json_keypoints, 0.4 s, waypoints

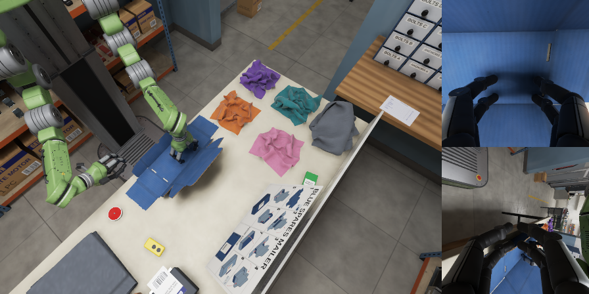R 417 -174 882, -12 81 -58, -9 57 82, 5, tips 18 -11 147, 18 10 146, -18 10 147, -18 -10 147. L 572 46 818, 1 -1 -100, 0 100 -1, 60, tips 18 38 146, 18 -38 146, -18 -38 147, -18 38 146. Base. Camera 1012 -211 1806, -30 34 -89, 78 63 -2
{"right": {"points": [431.1, -270.8, 951.5, 417.9, -180.9, 872.1, 415.7, -166.5, 892.8], "thumb": [18.3, -10.8, 146.9], "index": [18.4, 10.5, 146.5], "middle": [-18.4, 10.3, 146.6], "ring": [-18.4, -10.2, 146.7]}, "left": {"points": [571.0, 46.9, 937.5, 572.4, 85.9, 817.3, 572.1, 6.4, 817.8], "thumb": [18.3, 37.6, 146.1], "index": [18.4, -37.9, 146.5], "middle": [-18.4, -38.2, 146.7], "ring": [-18.4, 38.3, 146.4]}, "base": [0.0, 0.0, 0.000]}

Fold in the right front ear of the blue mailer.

{"right": {"points": [434.7, -270.8, 943.4, 420.6, -181.1, 864.0, 418.3, -166.5, 885.0], "thumb": [18.4, -10.7, 146.9], "index": [18.4, 10.6, 146.9], "middle": [-18.4, 10.6, 146.7], "ring": [-18.4, -10.5, 146.9]}, "left": {"points": [568.7, 47.2, 922.9, 568.8, 88.3, 803.0, 568.1, 6.8, 802.8], "thumb": [18.3, 37.7, 146.0], "index": [18.4, -39.6, 148.2], "middle": [-18.4, -38.1, 147.0], "ring": [-18.4, 39.7, 147.7]}, "base": [-0.1, 0.0, 0.000]}
